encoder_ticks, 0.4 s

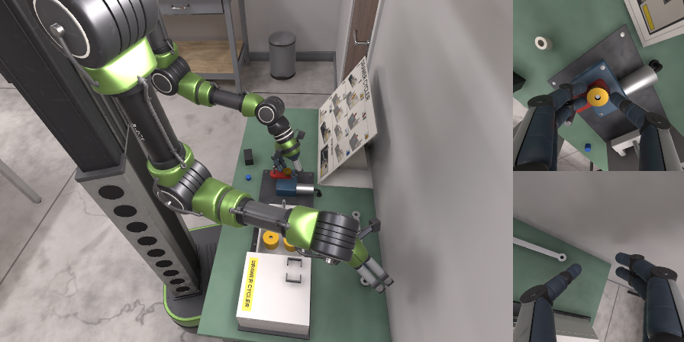R joints 38 -2 105 28 -97 32, 482 -455 195, 54 -32 -78, 12 -88 45, 48, tips 0 -33 145, 12 32 147, -12 32 147. L joints -33 -8 93 20 -50 148, 392 -18 78, 0 0 -100, 54 -84 -1, 32, tips 0 25 145, 12 -25 147, -12 -24 147. Torso joints 824. Base. Camera 224 -687 901, 6 64 -76, 98 -18 -8
2480,2022,3238,2364,945,2416,48,0,-33,145,12,32,147,-12,32,147,1669,1962,3111,2272,1475,3735,32,0,25,145,12,-25,147,-12,-24,147,824,0,0,2048

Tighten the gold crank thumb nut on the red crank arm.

2480,2022,3239,2364,945,2416,49,0,-33,145,12,33,147,-12,32,147,1673,1963,3111,2290,1466,3704,21,0,19,146,12,-19,147,-12,-19,147,824,0,0,2048
